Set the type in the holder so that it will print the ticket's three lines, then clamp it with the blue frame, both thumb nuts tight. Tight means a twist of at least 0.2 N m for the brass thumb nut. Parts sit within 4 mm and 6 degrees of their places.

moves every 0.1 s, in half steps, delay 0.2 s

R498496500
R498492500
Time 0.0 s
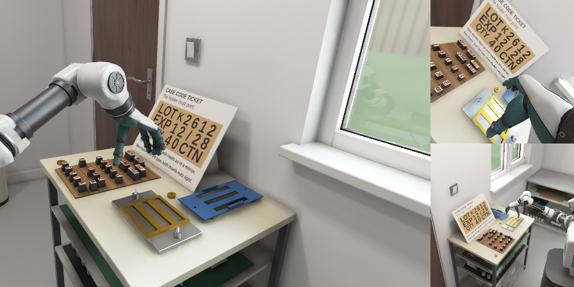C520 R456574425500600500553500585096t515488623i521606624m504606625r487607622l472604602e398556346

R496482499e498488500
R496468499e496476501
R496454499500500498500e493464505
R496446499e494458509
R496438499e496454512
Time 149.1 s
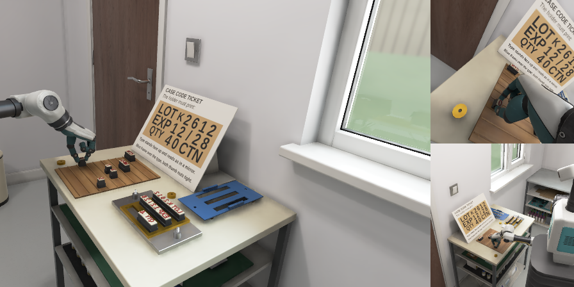C520 R399603479500600500575500567005t515532624i516559625m506544569r490540561l479540555e332553400

R567468428
R577486415m500500497l500501498
R581494412t502514496r499501499
R581494412
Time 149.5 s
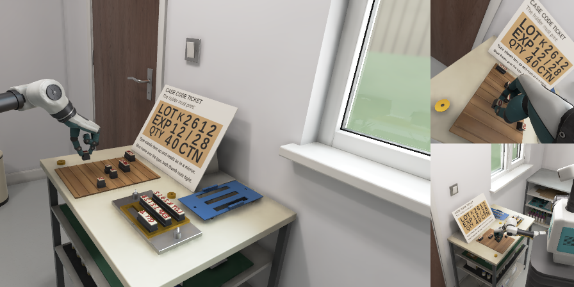C520 R407595470500600500575500567005t515532624i516559625m506544565r491541557l479540552e342550389

R581496412
R581496412m500501499r500502499l500501500
R581496412
R581494412
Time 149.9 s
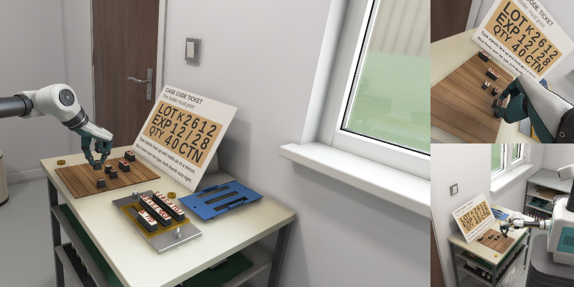C520 R423594453500600500574500567005t515532624i516559625m506544564r490541557l478541551e360538370

R582494410
R581494412
R584496410
R581496414
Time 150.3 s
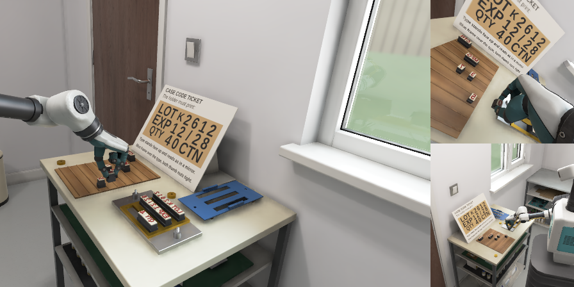C520 R439594436499600500574500567005t515532624i516559625m506545563r490543556l478542551e374520359

R579496416
R567504426498502498500
R552518444
R530528464
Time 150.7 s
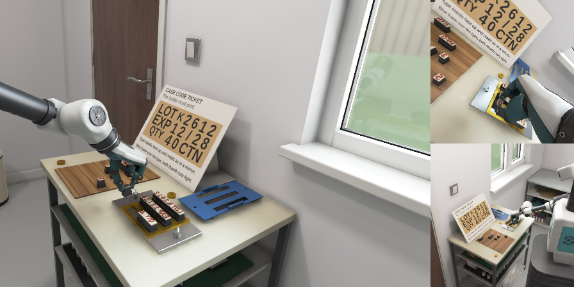C520 R455594419499600500574500567005t515532624i516559625m506545563r490543556l478542551e382508356

R513528484
R503520496
hold
R496500501
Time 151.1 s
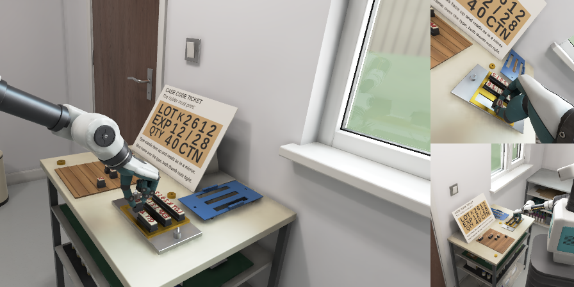C520 R463599410500600500575500566005t515532624i516559625m506545563r490543556l478542551e382512360

hold
hold
hold
hold
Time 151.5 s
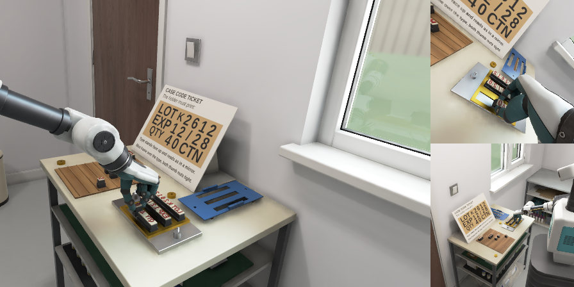C520 R463601410500600500575500566005t515532624i516559625m506545563r490543556l478542551e381514361

R495494503
R495492503
hold
hold
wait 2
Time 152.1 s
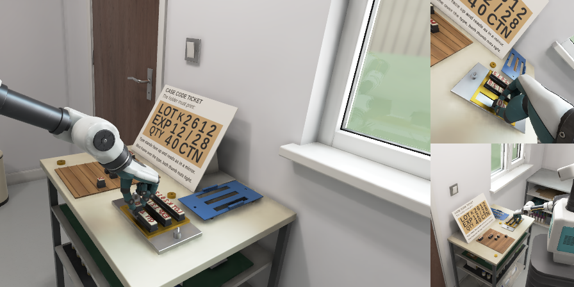C520 R463600410500600500575500566005t515532624i516559625m506545563r490543556l478542551e381513361

R500500500500498500500
R504502501
R504504501
R502504502
R498508502
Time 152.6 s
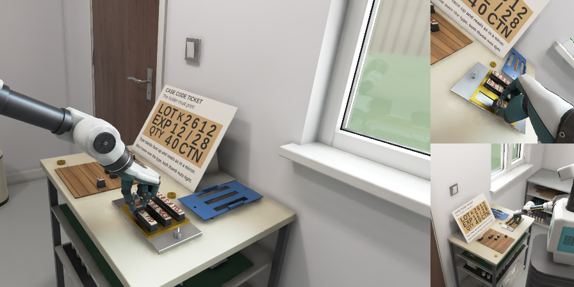C520 R463601410500600500574500567005t515532624i516559625m506545563r490543556l478542551e382514362

R496508501
R496506499
R498506500
R500502500
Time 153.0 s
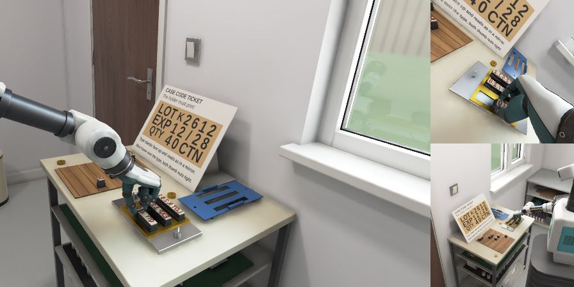C520 R463603410500600500574500567005t515532624i516559625m506545563r490543556l478542551e381516364

hold
hold
Rt501510497i502491497
R498494502t500503499i500497499
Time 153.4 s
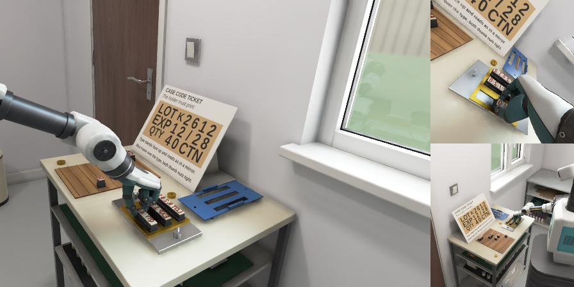C520 R464604410500600500574500567005t515532624i516559625m506545563r490543556l478542551e381517365

Rt500499500i500501500
R498488502t500496500i499503500
R496476501t500495500i500506500m500500501
R494462509500500500500t500490500i500512500m500501503r500499502l500500503
R483458540t500493500i500510500m500499506r500498506l501498505
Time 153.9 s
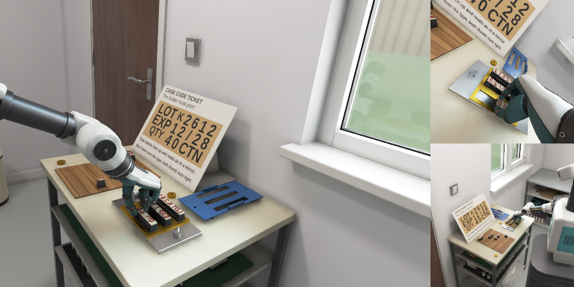C520 R464603410500600500574500567008t515530624i516560625m506545563r490543556l478542551e381517365

R472466574t500496500m500498508r500498504l500499503
R461480601m500498507r500498506l501498505
R457490614m500499505r500499505
R456496618
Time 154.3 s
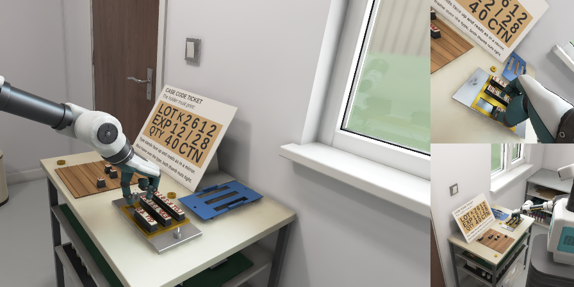C520 R462597416500600500574500567021t515522624i515571625m506544569r490541560l478540555e382514362

R458498619m500500502l500500502
R458500617r500500501
R456500616
R456498616
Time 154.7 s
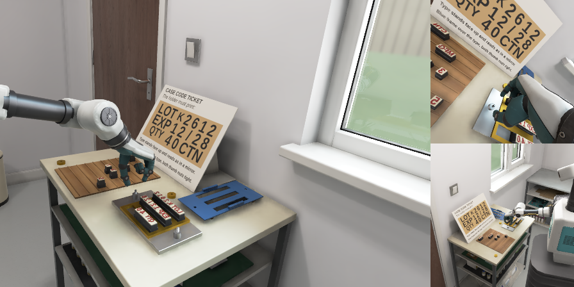C520 R454596438500600500575500567021t515522624i515572625m506543574r490540565l479539559e377526371

R458498617
R458500617
R458500617
R457500614
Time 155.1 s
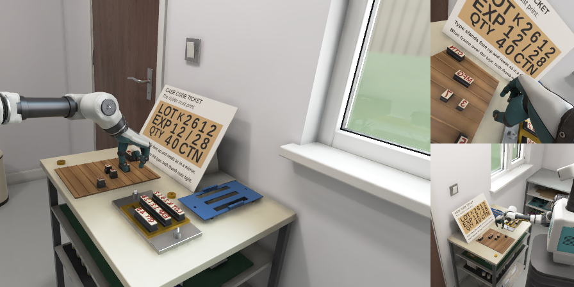C520 R446597460500600500574500567021t515522624i515572625m506543574r490540566l479539560e370538389

R456498616
R459498611
R460498607
R465500591
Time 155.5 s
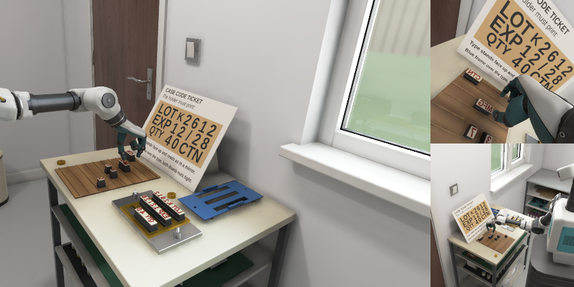C520 R439597482500600500574500567021t515522624i515572625m506543574r490540566l479539560e363543411

R472502574
R482506546
R490510525
R493508507
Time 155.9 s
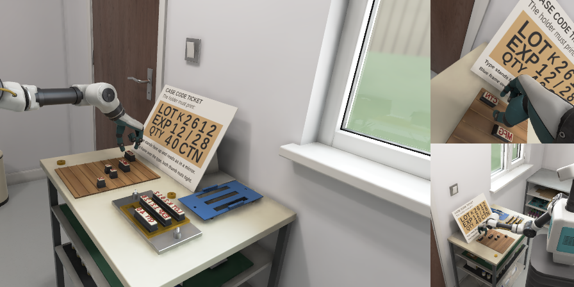C520 R432598501500600500574500567021t515522624i515572625m506543574r490540566l479539560e358541428

hold
hold
hold
R498496500
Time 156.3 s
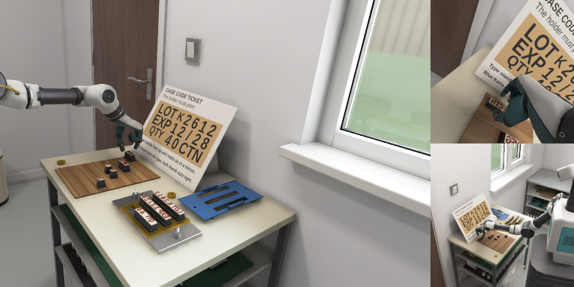C520 R431600504500600500574500567021t515522624i515572625m506543574r490540566l479539560e357540431

hold
R500498500500502500500
R502500498
R502508498500502500500
R500516498
R498520498
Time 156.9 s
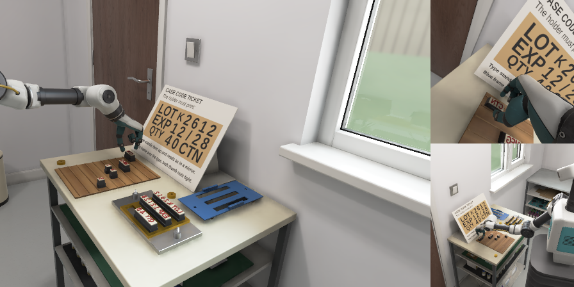C520 R431600504500600500575500566021t515522624i515572625m506543574r490540566l479539560e358540432

R498516500
R498510500
hold
hold
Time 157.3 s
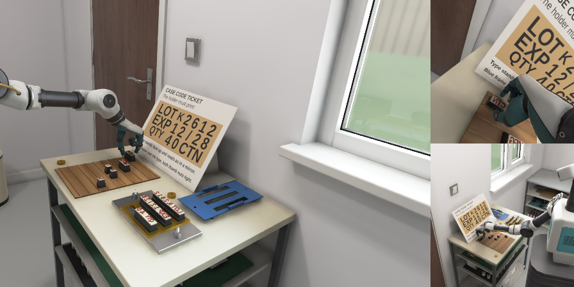C520 R432604504500600500575501566021t515522624i515572625m506543574r490540566l479539560e358539433

hold
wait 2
R498498498
hold
hold
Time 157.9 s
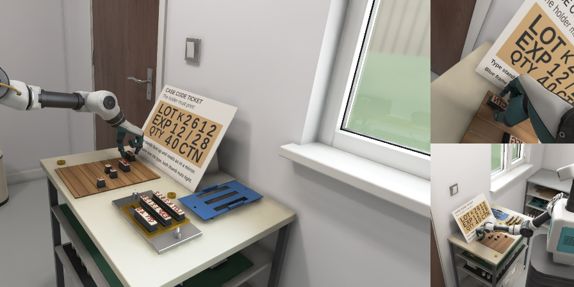C520 R432605504500600500575500566021t515522624i515572625m506543574r490540566l479539560e358539433

R498496498
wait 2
Rt500506500i500495500
Rt500512500i500489500
Rt500512500i500489500
Rt500502500i500498500
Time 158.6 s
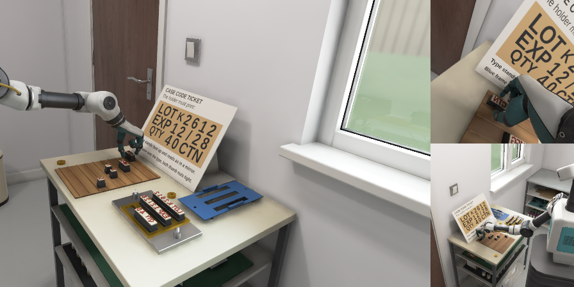C520 R432605504500600500575500566020t515523624i515571625m506543574r490540566l479539560e358539433

Rt500506498i500494498m500500499r500500499l500500499
Rt501511496i502489496m500500497r500500497l500500497
Rt501515496i502486496l501500497
Rt501513496m500500497r500500497
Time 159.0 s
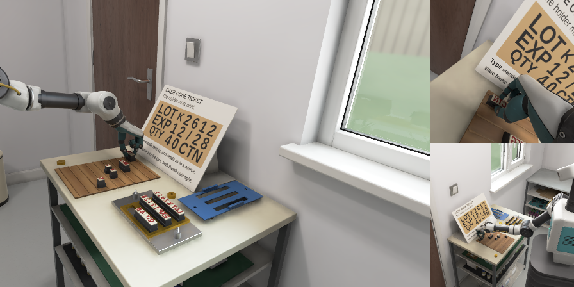C520 R432605504500600500575500566007t515531624i516563625m506543574r490540566l479539559e358539433

Rm500500497r500500497l501501498
Rm500500497l501500498
Rm500500497r500500497l500500498
Rm500500497r500500497l500500498
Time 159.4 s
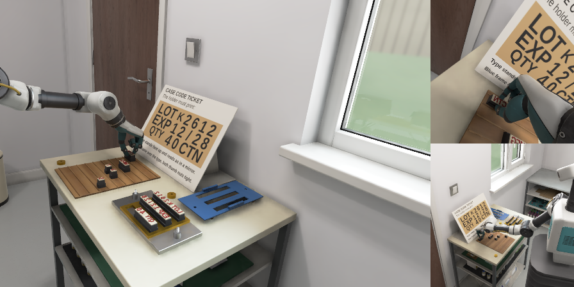C520 R432605504500600500575500566003t515534624i516561625m507544570r490540562l479540556e358539433

R496486499
R496472499m500500497r500501498l500501498
R502454486
R510440463m500500497r500501498l500501498
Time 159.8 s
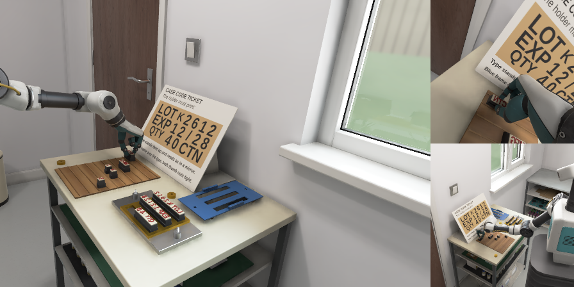C520 R432604504500600500575500566003t515534624i516561625m507544567r490540558l479540553e358539433

R517446432
R524464407
R526486389i502487496m500501499r499502499l500501499
R531494384
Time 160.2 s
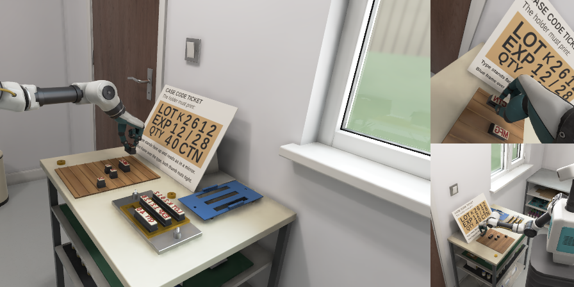C520 R434595495500600500575500566003t515534624i516561625m507544564r491541556l478541551e359541425

R531496386
R531494386
R529494385
R529494385
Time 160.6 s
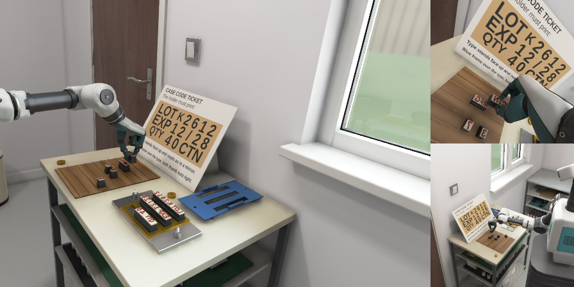C520 R441594473500600500575500566004t515534624i516561625m507545563r490543556l478542551e365542403

R529494385
R531494386
R531494386
R531496386
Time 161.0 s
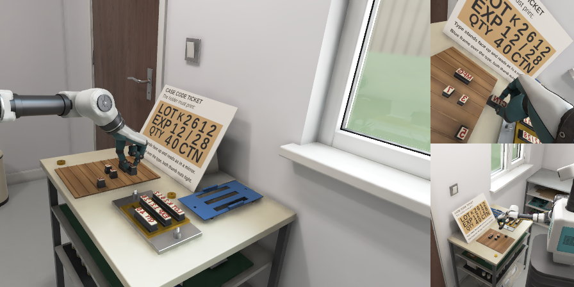C520 R447594451500600500575500566004t515534624i516561625m507545563r490543556l478542551e371535381

R531496386
R530496389
R526504407
R520520430500498500500
